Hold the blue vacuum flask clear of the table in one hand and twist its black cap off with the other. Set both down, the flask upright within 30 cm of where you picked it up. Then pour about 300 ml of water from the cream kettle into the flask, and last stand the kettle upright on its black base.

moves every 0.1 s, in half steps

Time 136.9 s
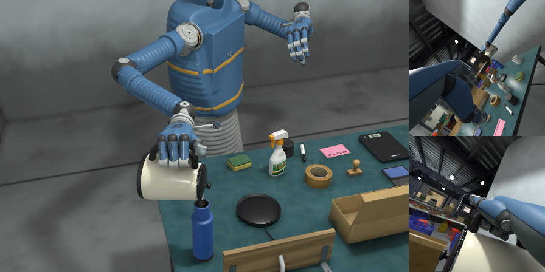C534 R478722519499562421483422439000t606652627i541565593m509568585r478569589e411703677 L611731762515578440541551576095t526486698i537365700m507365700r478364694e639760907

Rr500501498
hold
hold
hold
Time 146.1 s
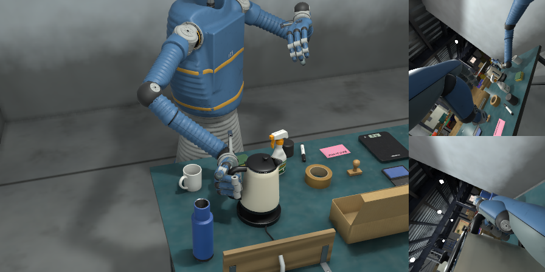C534 R537770570568481429428502431000t590659624i540565594m509568585r478569587e436725667 L611731762515578440541551576095t526486698i537365700m507365700r478364694e639760907

R498500502505502497500
R496508501
R496522501505504497500
R496528501505504497500
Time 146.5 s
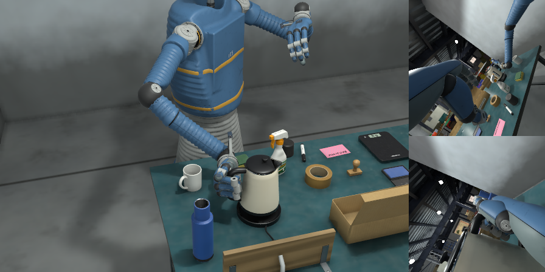C534 R536772569567481428427503431000t590659624i540565594m509568585r478569587e437726667 L611731762515578440541551576095t526486698i537365700m507365700r478364694e639760907

R498526502505504497500
R498518502
R500506502
hold
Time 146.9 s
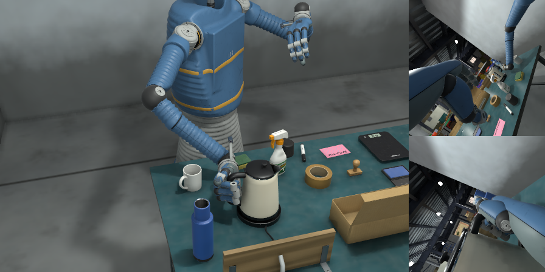C534 R536777569566480427426503433000t590659624i540565594m509568585r478569587e440729667 L611731762515578440541551576095t526486698i537365700m507365700r478364694e639760907

hold
hold
hold
R500496502
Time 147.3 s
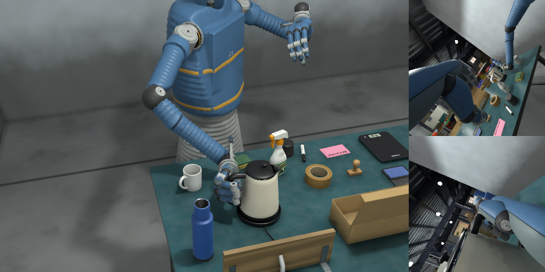C534 R536778569566480427426503433000t590659624i540565594m509568585r478569587e441729667 L611731762515578440541551576095t526486698i537365700m507365700r478364694e639760907

R500502502
R499506504
R499506504
R497506504
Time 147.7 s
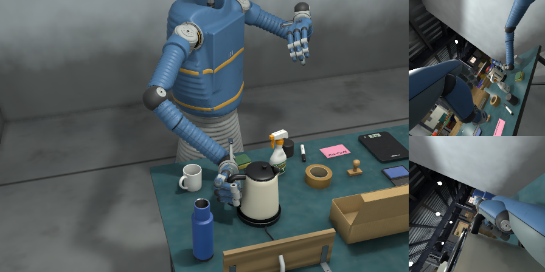C534 R536780569566480427426503433000t590659624i540565594m509568585r478569587e442729667 L611731762515578440541551576095t526486698i537365700m507365700r478364694e639760907

R498506502
R500510502r500501498
R500492502t503499500
Rt508497501
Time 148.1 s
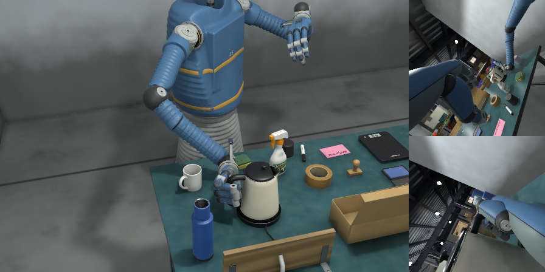C534 R536780569566481427426503433000t590659624i540566593m509568585r478569587e442729667 L611731762515578440541551576095t526486698i537365700m507365700r478364694e639760907

Rt512495502
Rt513494502
hold
hold
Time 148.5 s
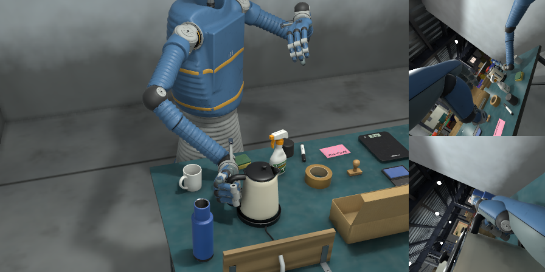C534 R536780569566481427426503433000t604653626i540566593m509568585r478569587e441729667 L611731762515578440541551576095t526486698i537365700m507365700r478364694e639760907

R500492502504500499500t496502500
Rt492504499
Rt491504499
Rt493503499
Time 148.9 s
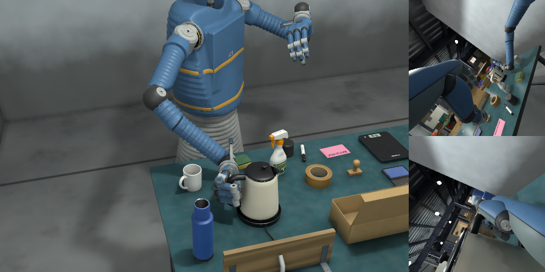C534 R536780569566481427426503433000t598656626i540566593m509568585r478569587e441729667 L611731762515578440541551576095t526486698i537365700m507365700r478364694e639760907

R499494504500500500500i500500498m500501499r500501499
Rt501500500i499502516m500498521r500498514
Rt505498501i499521553m500514561r501512554
Rt510495502i501560571m499561588r499547576
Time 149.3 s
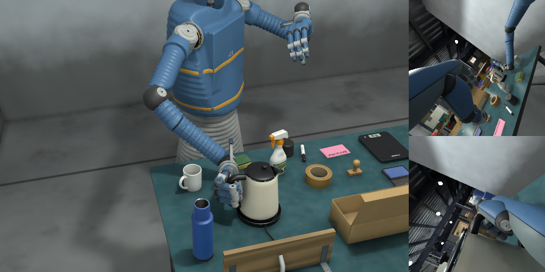C534 R536780569566481427426502433000t597657626i539566613m510565609r476566605e442729667 L611731762515578440541551576095t526486698i537365700m507365700r478364694e639760907

R498496502502500498500t509496501i502566555m498562568r502560564
Rt506497501i502542519m500554531r498546529
Ri501516503m501521506r496517507
Rm500510501r498505501
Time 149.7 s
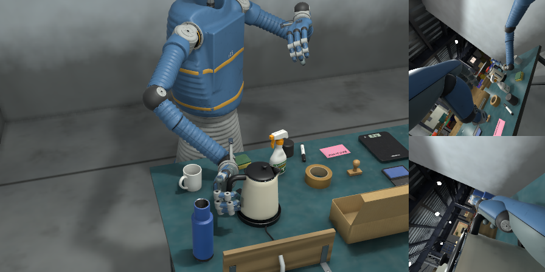C534 R535780569565481427426503433000t606652627i541627665m509631677r477623668e441729667 L611731762515578440541551576095t526486698i537365700m507365700r478364694e639760907

hold
Rm500502500
hold
hold
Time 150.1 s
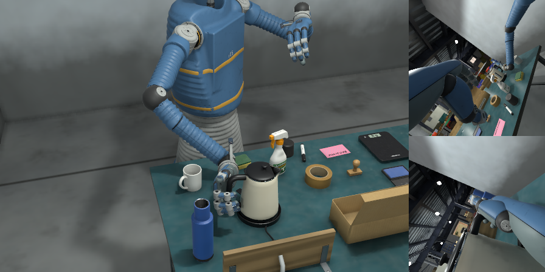C534 R535780569566481427426503433000t606652627i541630667m509635677r476626669e441729667 L611731762515578440541551576095t526486698i537365700m507365700r478364694e639760907

hold
hold
R501496504498500500500
hold
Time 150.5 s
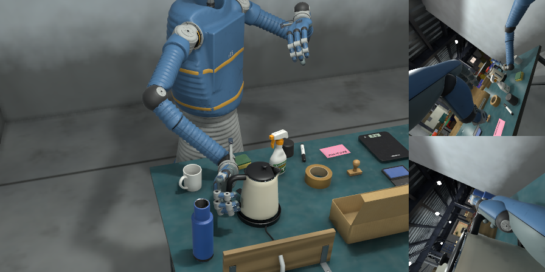C534 R535780569566481427426503433000t606652627i541630667m509635677r476626669e441729667 L611731762515578440541551576095t526486698i537365700m507365700r478364694e639760907

hold
R500496502
hold
hold
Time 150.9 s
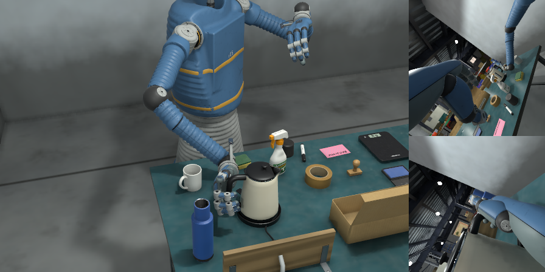C534 R536780569566481427426503433000t606652627i541630667m509635677r476626669e442730667 L611731762515578440541551576095t526486698i537365700m507365700r478364694e639760907

R492492499
R485486495
R473476491
R463466494
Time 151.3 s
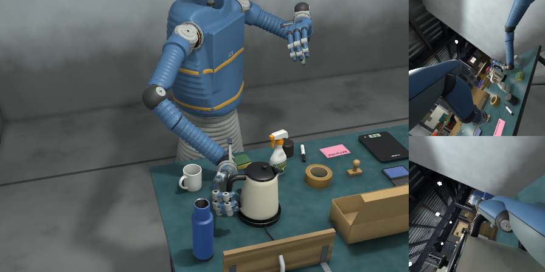C534 R534779568565481427426503433000t606652627i541630667m509635677r476626669e440728667 L611731762514578440541551576095t526486698i537365700m507365700r478364694e639760907

R453456504
R446448519
R442440533
R438434542
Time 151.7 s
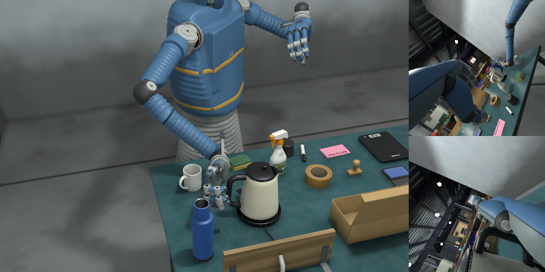C534 R526773569565481427426503433000t606652627i541630667m509635677r476626669e430722669 L611731762514578440541551576095t526486698i537365700m507365700r478364694e639760907

R439428550
R439422559
R442416569
R442412575
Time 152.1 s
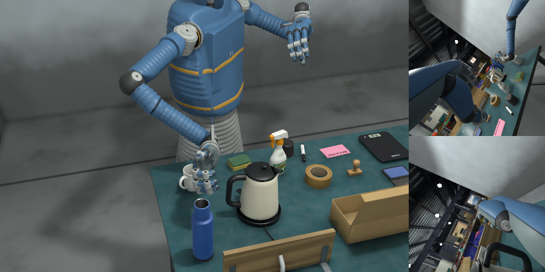C534 R515759579565482426425503433000t606652627i541630667m509635677r476626669e416714674 L611731762514578440541551576095t526486698i537365700m507365700r478364694e639760907

R445408582
R447408584
R447406584e428450551
R447408582
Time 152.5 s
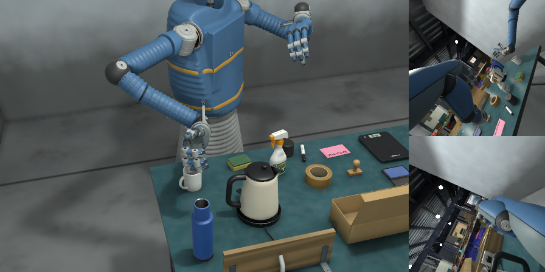C534 R505744593565482426425504434000t606652627i541630667m509635677r476626669e401706684 L611731762514578440541551576095t526486698i537365700m507365700r478364694e639760907

R456422570
R466438555
R480462533
hold
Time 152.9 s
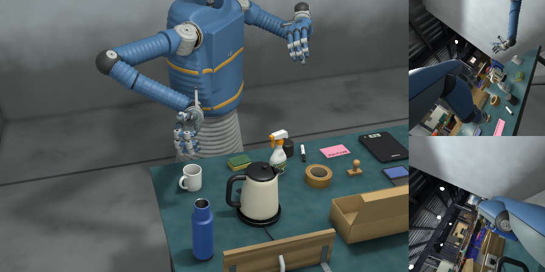C534 R499733603565482426426503433000t606652627i541630667m509635677r476626669e391699692 L611731762514578440541551576095t526486698i537365700m507365700r478364694e639760907

hold
hold
hold
hold
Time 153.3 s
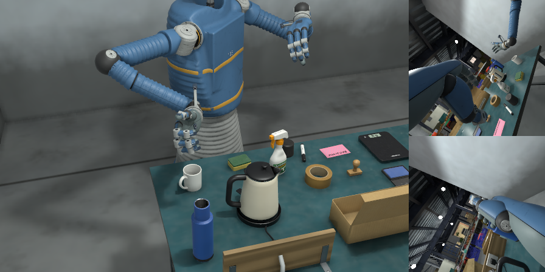C534 R499733604566481427426503433000t606652627i541630667m509635677r476626669e391699692 L611731762514578440541551576095t526486698i537365700m507365700r478364694e639760907

hold
hold
hold
hold
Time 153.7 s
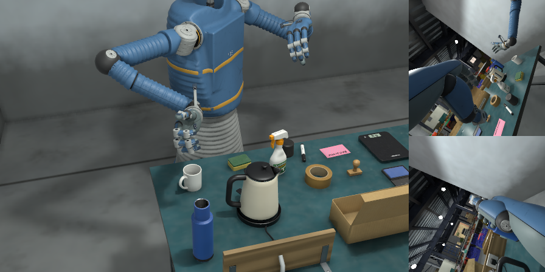C534 R498733604566480427426503433000t606652627i541630667m509635677r476626669e391699692 L611731762515578440541551576095t526486698i537365700m507365700r478364694e639760907

hold
hold
hold
hold
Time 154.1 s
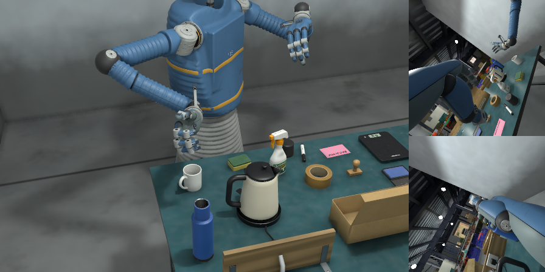C534 R499733604566480427426503433000t606652627i541630667m509635677r476626669e391699692 L611731762515578440541551576095t526486698i537365700m507365700r478364694e639760907

hold
hold
hold
hold
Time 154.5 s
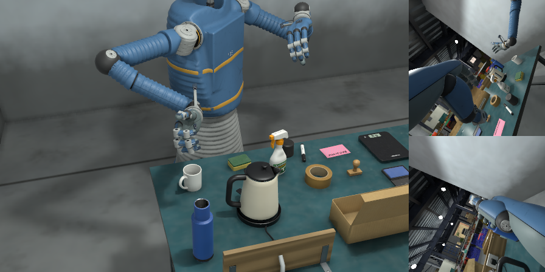C534 R499733604566480427426503433000t606652627i541630667m509635677r476626669e391699692 L611731762515578440541551576095t526486698i537365700m507365700r478364694e639760907

done
